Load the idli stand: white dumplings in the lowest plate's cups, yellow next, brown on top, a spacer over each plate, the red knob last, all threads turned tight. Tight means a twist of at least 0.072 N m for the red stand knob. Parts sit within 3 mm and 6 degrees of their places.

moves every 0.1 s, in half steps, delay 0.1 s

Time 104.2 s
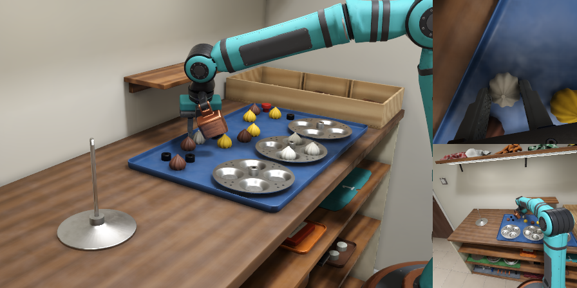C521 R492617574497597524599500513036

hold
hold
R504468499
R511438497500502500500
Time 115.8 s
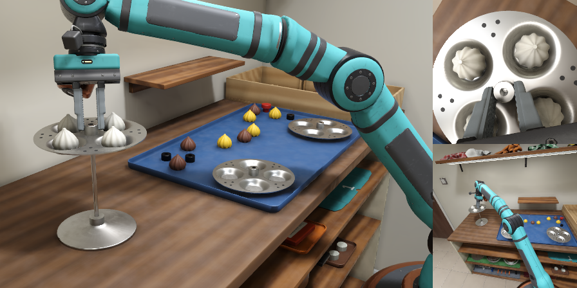C521 R447571454508593465402500479024

R504508499
R504506499
hold
R502498501
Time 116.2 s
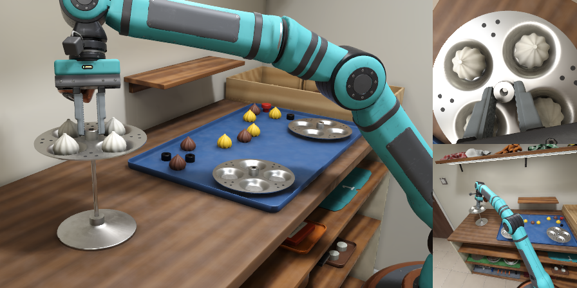C521 R447574454508593465402500479024

hold
hold
hold
R504520501
R504548501
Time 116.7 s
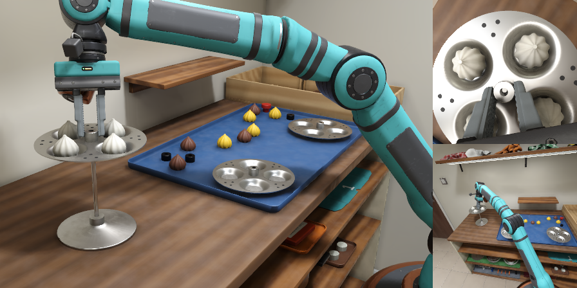C521 R446574454508593465402500479024

R504570501
R502576501
R502576501
R504576501
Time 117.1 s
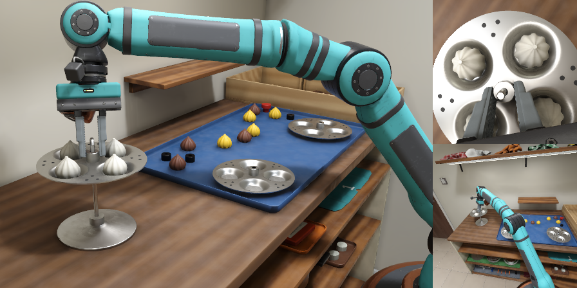C521 R446586454508593465402500479024

R504576501
R504576501
R502568501
R502556499
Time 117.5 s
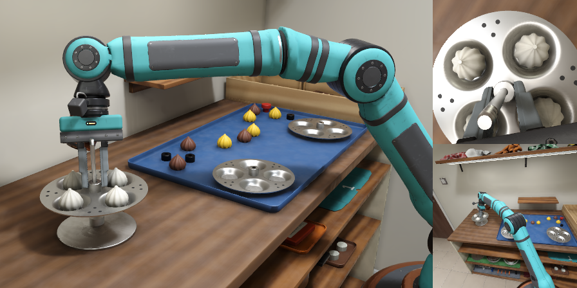C521 R447601454508593465402500479024

R502530499
R504510501
hold
hold
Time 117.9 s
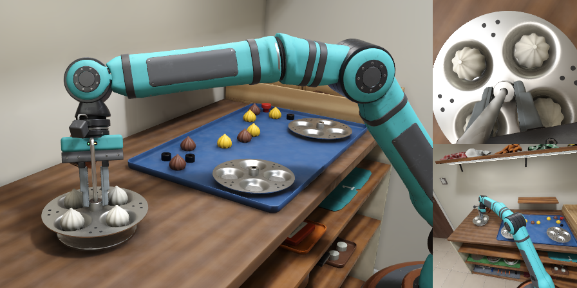C521 R447609454508593465402500479024

hold
R502498499502500501527
hold
hold
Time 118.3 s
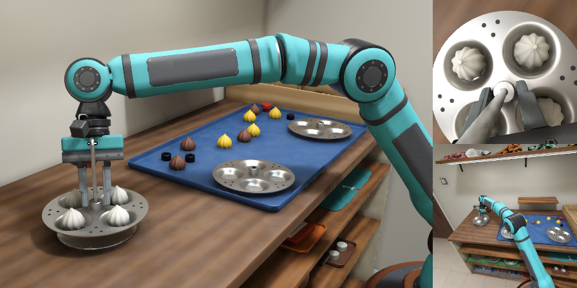C521 R447609454508593465402500479040

hold
R502492501
R502464501
R502428501
R504394501
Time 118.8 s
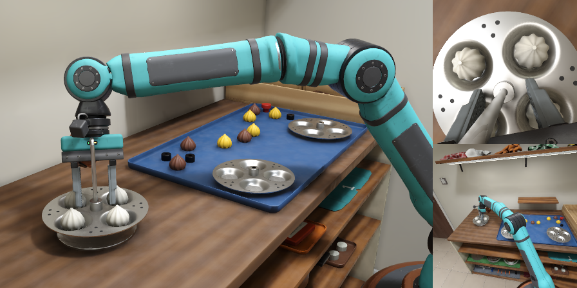C521 R446608454508593465402500479051

R504380501
R502374499
R503378503498498499500
R512398529498494499500
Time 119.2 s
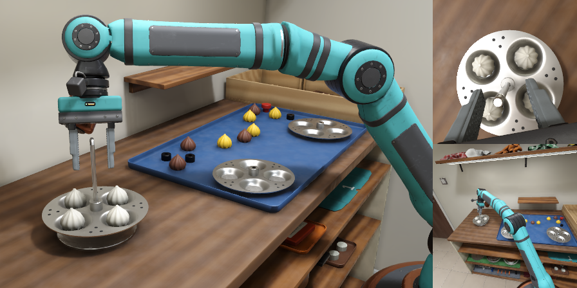C521 R447587454508594465402500479051

R521428561500486500500
R529472590500478500500
R535510605500474500500
R537534614500472500500
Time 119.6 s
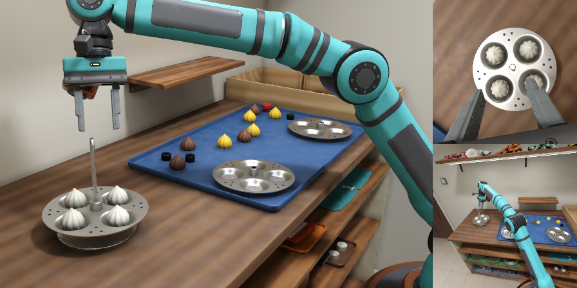C521 R449573464510593466404500471051

R537542614500470500500
R537542614500470500500
R537544614500470500500
R537542614502472501500
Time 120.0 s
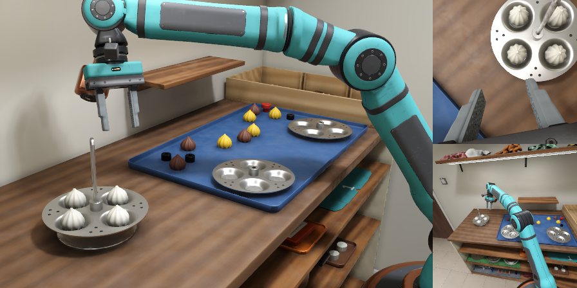C521 R455581485517593468411500454051

R537544614502470501500
R535544613502470501500
R535544613500470500500
R535542613500472500500
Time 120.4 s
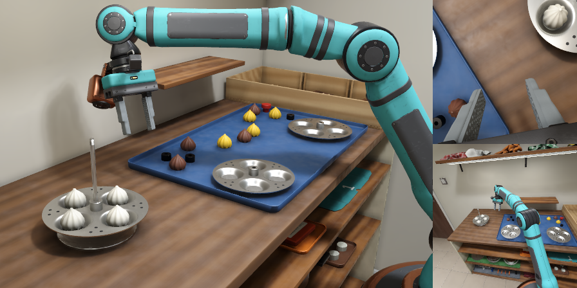C521 R461590506522593472422500438051

R537544614502472501500
R535546613502470501500
R534548607502470501500
R528552592502474501500
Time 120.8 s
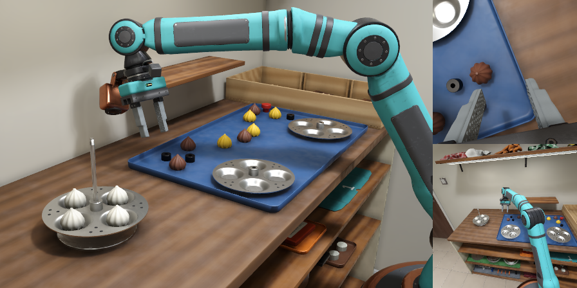C521 R468599527527593476435500424051

R522550572502478499500
R515532540
R507512517500494500500
hold
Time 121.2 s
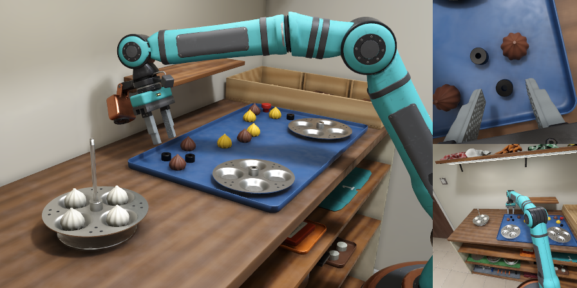C521 R471608541531593481446500416051

hold
hold
R501522498502500501494
R500544500
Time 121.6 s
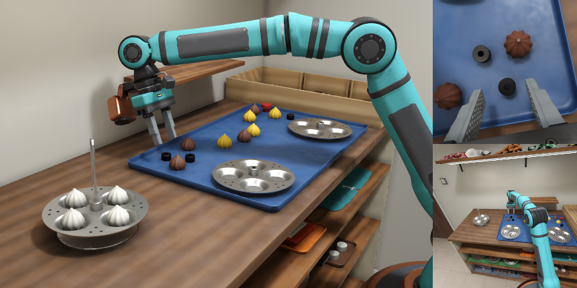C521 R472608542531593481447500415051

R502556501500500500494
R502550501500500500494
R504530501500500500494
R502512499500500500494
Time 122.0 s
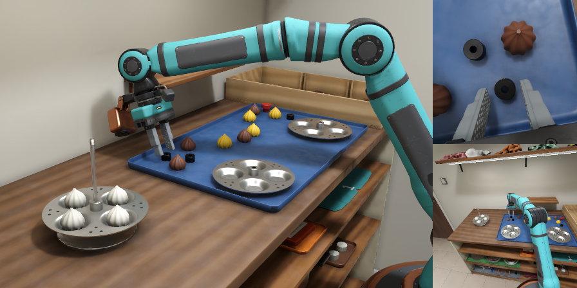C521 R472617542531593481447500415039

R502500501499500502494
R502496501499500502494
R502496501500500500494
R502496499500500500494
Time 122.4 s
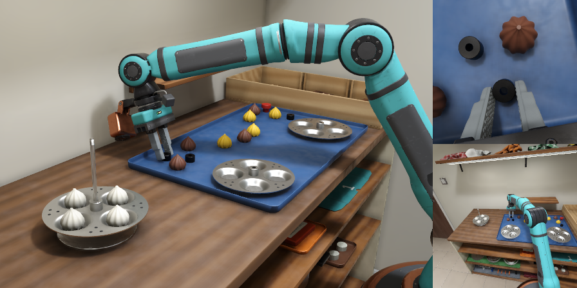C521 R471619542530593481447500415027

hold
R502496499500500500494
R502478501500500500490
R502446499500502500500
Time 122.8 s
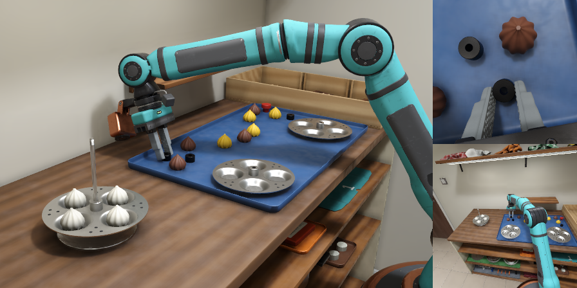C521 R471619542530593481447500415025

R498414485500508500500
R492396464500516500500
R483400438500522500500
R478412416500526500500
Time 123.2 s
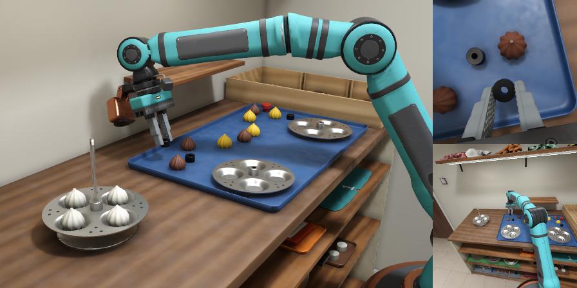C521 R471607539530593480443500418025

R475428398500528500500
R473442389500528500500
R472448387498528499500
R470452386498528501500
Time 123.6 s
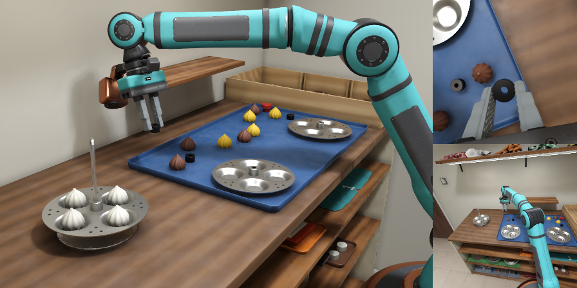C521 R466593522526594476430501429025

R470452386498528501500
R470452386499528502500
R470450386500528500500
R470450386500528500500
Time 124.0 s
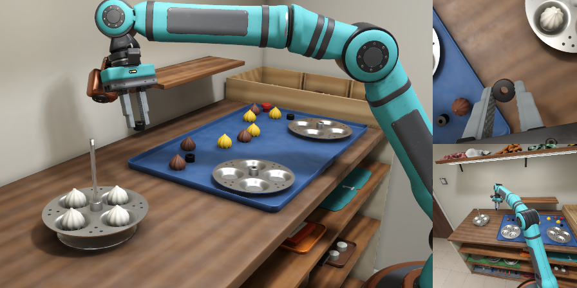C521 R460584500521594471418500443025

R470452384498528499500
R470452386498528501500
R470452386498528501500
R468456384498528501500
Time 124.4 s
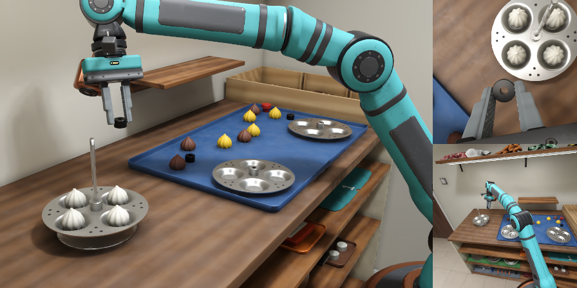C521 R453575479515594468409501459025

R470466393498526499500
R476482407500524500500
R484494435500516500500
R494498465
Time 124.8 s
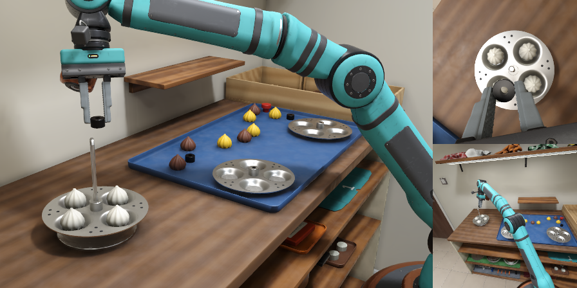C521 R447570459509594466403501475025

hold
hold
hold
R504500501
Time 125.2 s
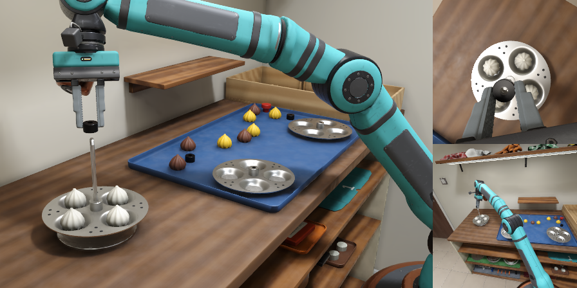C521 R446570454508593465402500478025

R504504501
R504508501
R504510501499502502500
R504510501
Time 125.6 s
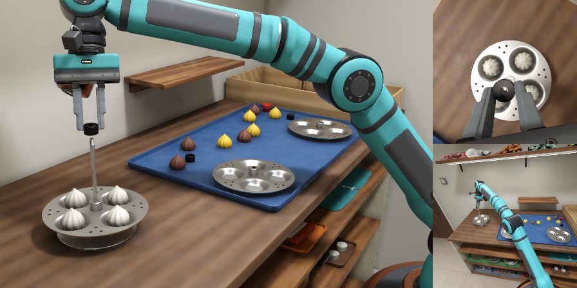C521 R446571454508593465402501478025

R504508501
R502510499500500500500
R502510499
R502510499
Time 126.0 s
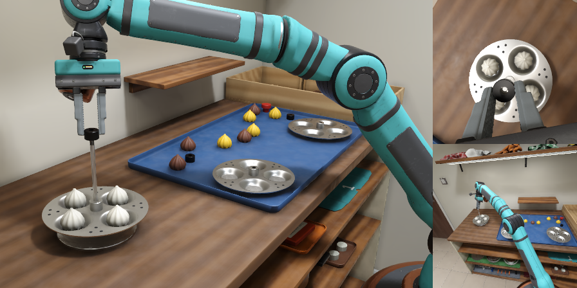C521 R446574454508593465402500479025

R504508501
R504510501
R502510501
R502510501
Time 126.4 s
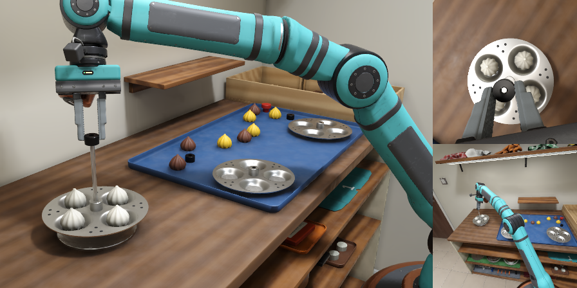C521 R446576455508593465402500479025

R502506501
hold
hold
R504524499
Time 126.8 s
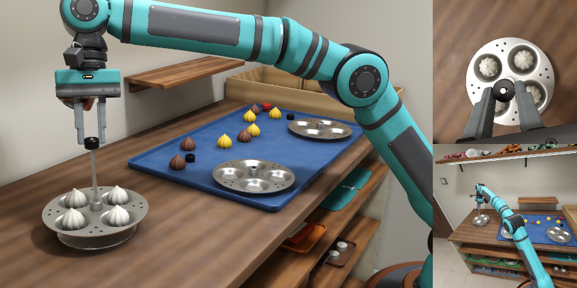C521 R446578455508593465402500479025

R502550499
R502572499
R502574501
R504576501
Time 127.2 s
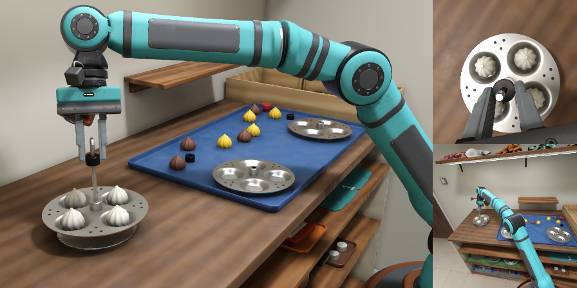C521 R446588454508593465402500479025

R504576501
R504568501
R502556501
R502532501
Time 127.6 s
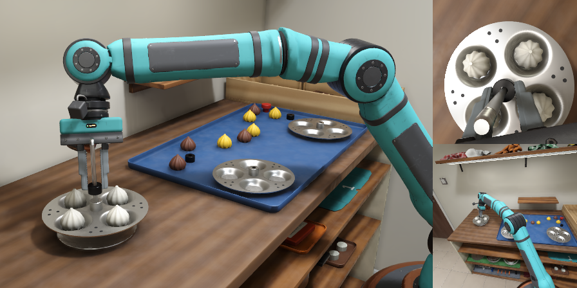C521 R446602454508593465402500479025

hold
hold
hold
R502498499500500500525
hold
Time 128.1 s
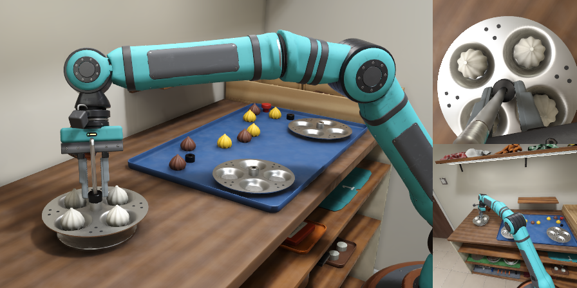C521 R446605455508593465402500479025

hold
R504496501
R504490501
R504462501
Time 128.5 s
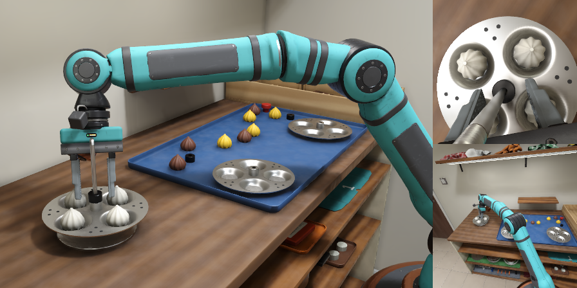C521 R446605454508593465402500479050

R502430501
R502398501
R502382501
R504376501
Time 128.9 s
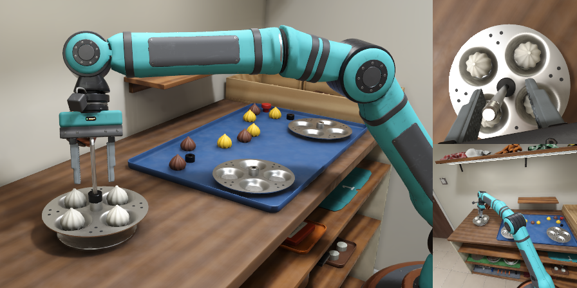C521 R446594455508593465402500479050

R510380507
R534412533500498500500
R560448562500496500500
R576484580502484501500
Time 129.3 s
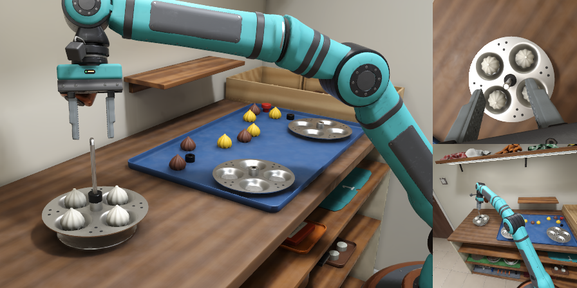C521 R448574457508593465402500479050

R577504582506470502500
R572520580510462503500
R572522578510460503500
R572520580509460505500
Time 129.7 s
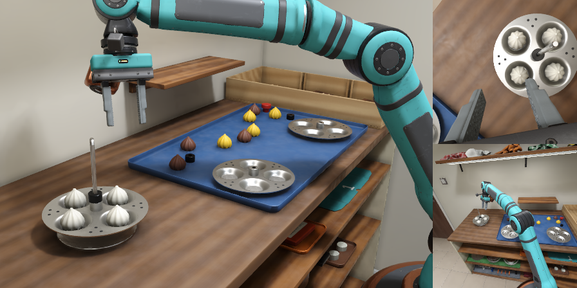C521 R461574471512594469407500464050

R571520582509458505500
R569522582509458505500
R567522583509460505500
R562522586508460507500
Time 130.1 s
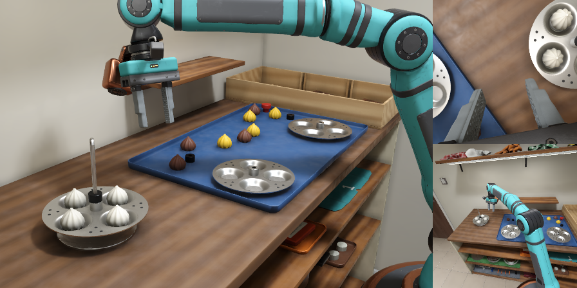C521 R474579487516596478420500440050

R559522587508460509500
R559522589508460509500
R556522590508460509500
R552522591506460508500
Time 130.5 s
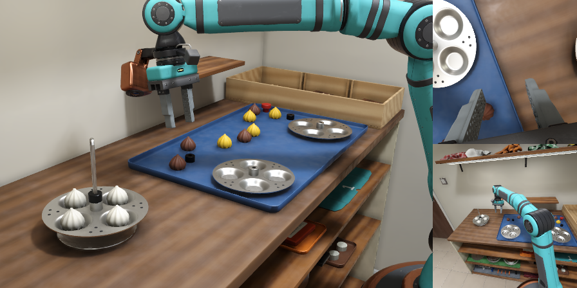C521 R485583503516598486438499422050

R547522592506458508500
R545522593506460508500
R545522593506460508500
R542522594503460509500
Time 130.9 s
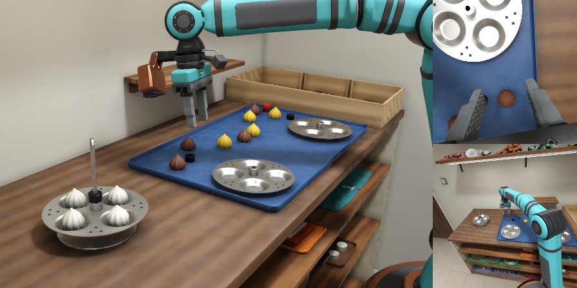C521 R494588520513599494461500408050

R540522596503458509500
R535522596503460509500
R534522596503460509500
R534522596501460511500
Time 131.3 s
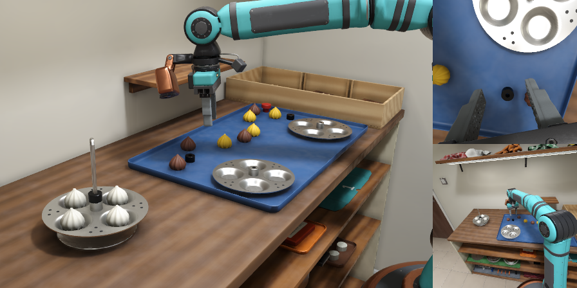C521 R501593538509600498486500401050

R534522596501460511500
R534530596500462508500
R533538591500466508500
R529546576500478506500
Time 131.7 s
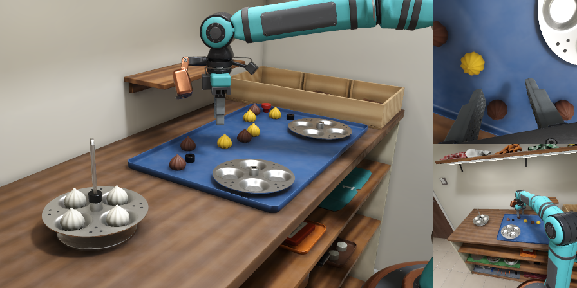C521 R506598556503600500512500401050

R523550555
R513536531
hold
hold
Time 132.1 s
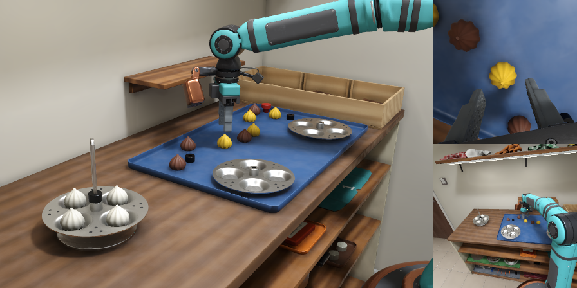C521 R510607567500600500521500402050

hold
hold
R502520499500500500497
R502542499500500500496
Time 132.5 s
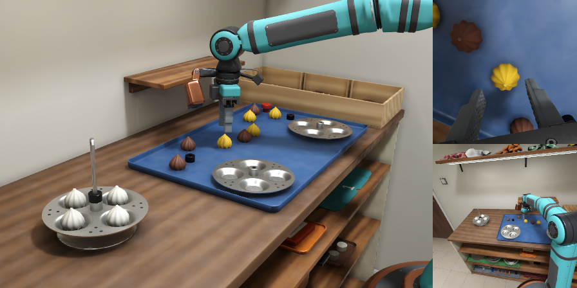C521 R510608568500600500521500402050

R502554499
R502548501500500500497
R502530499
R502512501500500500497
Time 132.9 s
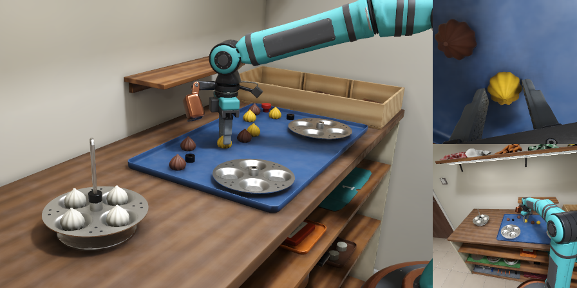C521 R510617568500600500521500402043

hold
R502496501500500500497
hold
hold
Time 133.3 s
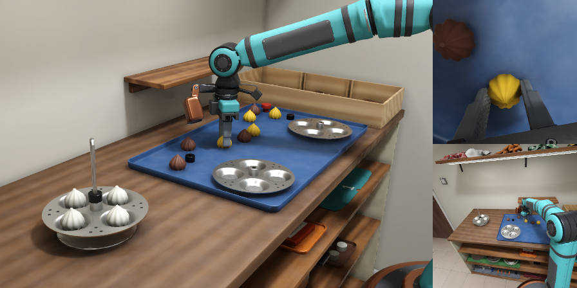C521 R510618568500600500521500402038

hold
R504498499500500500497
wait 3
R502498501500500500497
hold
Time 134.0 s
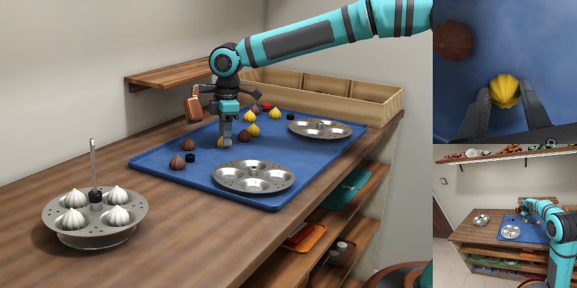C521 R510618568501600500521500402034

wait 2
R504464501
R511434505
R537418522499498502500
R568430537
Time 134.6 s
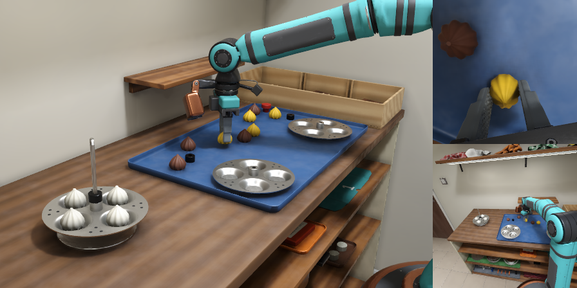C521 R511613568501600500521500402033

R593452553500496500500
R603472559500496500500
R607488562500494500500
R607494562500494500500
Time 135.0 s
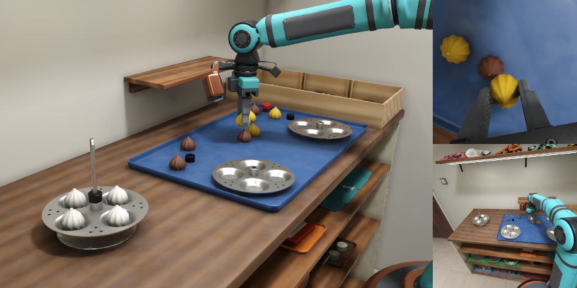C521 R525603577500600500523500403033

R607496562
R607498562502496499500
R609496562502494499500
R609496562
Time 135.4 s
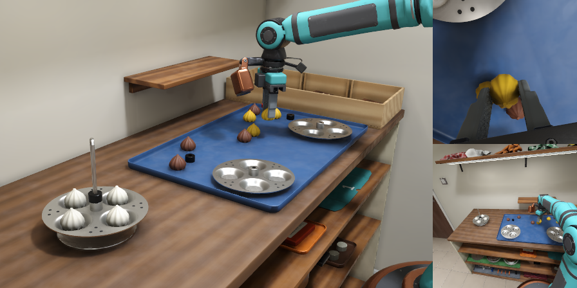C521 R545603588500600499526499404033

R607498562500496500500
R607496562500496500500
R607498562501494498500
R607496562502494499500
